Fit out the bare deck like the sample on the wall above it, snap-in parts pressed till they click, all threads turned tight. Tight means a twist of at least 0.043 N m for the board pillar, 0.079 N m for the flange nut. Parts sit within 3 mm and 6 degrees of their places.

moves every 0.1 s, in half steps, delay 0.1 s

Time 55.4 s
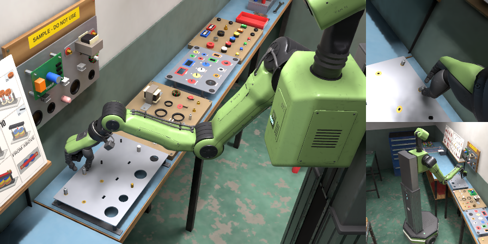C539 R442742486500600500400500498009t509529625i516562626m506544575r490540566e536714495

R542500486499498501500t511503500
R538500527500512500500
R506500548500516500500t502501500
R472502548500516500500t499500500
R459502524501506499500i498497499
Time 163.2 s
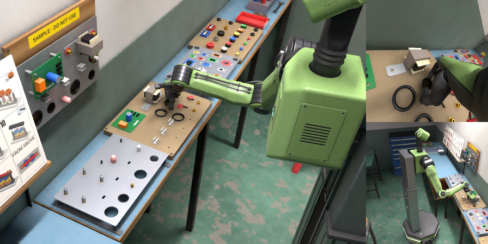C539 R507750586500600500480500598014t517525606i517566607m506543570r490541561e585710549

R490480408499454490500m500500501
R487482388497442492500
R485484378497438494500
R484484374499438496500
R484488374499438499500
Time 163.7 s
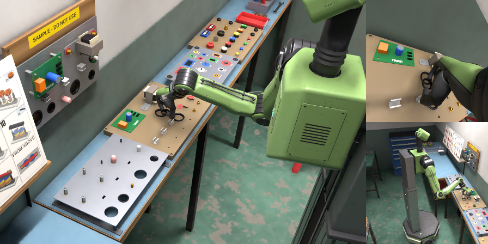C539 R504745561507600501441503580015t516525606i517565608m506543570r490541562e587716539

R484492374499436499500
R487496374501436501500
R487500374501436504500
R487502377500444506500
R488504387497454506500
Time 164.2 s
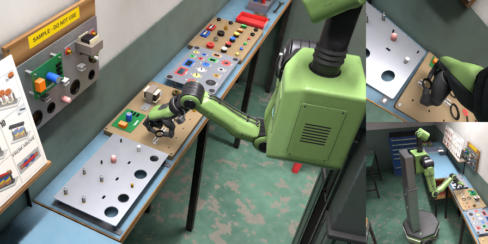C539 R500743528505600506406503533015t516525606i517565608m506543570r490541562e587725514

R490506411492474506500
R494506441489492503500
R497504469492498500500
hold
hold
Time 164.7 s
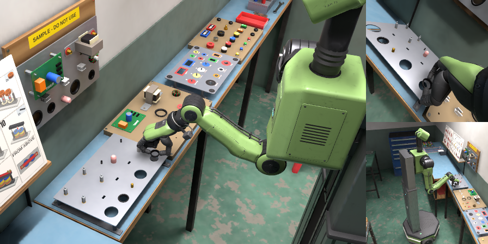C539 R497744508500600500401500511015t516525606i517565608m506543570r490541562e586726495

hold
hold
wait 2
R500508500496506501500
R499516499493512501500
R500520500493510501500
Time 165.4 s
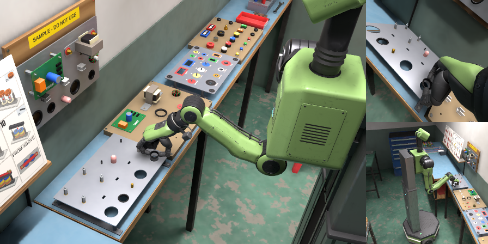C539 R497745507499600498401500514015t516525606i517565608m506543570r490541562e587726495

R500518500496506501500
R501512501
R501506501500502500500
R499502501
Rt501500500r500500501
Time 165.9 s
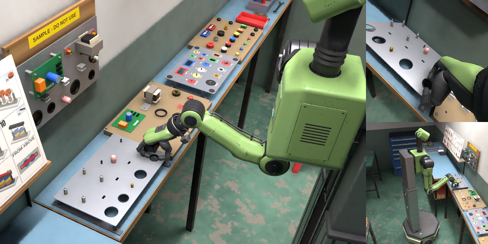C539 R497748508499600495402499519015t516525606i517565608m506543570r490541562e589726495

R499500499
R499500496500498500500
R501500496
hold
R503500500
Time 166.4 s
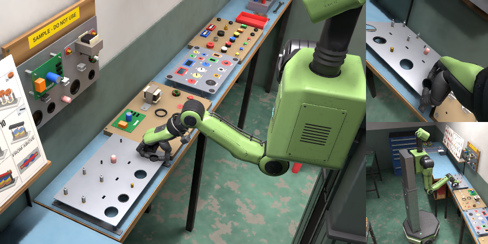C539 R497748507499600496402499518015t517524606i517565608m506543570r490541563e589726495

R504500501500502500500
R501502501
hold
Ri500499500
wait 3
Ri500499500
Rt500498500i500502500
Rt500497500i500503500
